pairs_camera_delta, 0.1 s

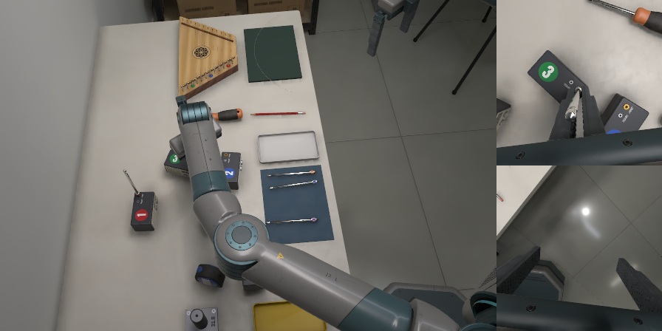R 400 -361 1253, 4 51 86, 77 -57 30, 128. L -146 -23 1247, -9 33 94, 82 -51 26, 9. Camera 1126, -4 -51 -86

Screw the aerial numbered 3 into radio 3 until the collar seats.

R: position x=+0 y=+0 z=+0 | L: position x=+0 y=+0 z=+0 rotation rx=-0.1 ry=+0.0 rz=+0.0 grip=+15
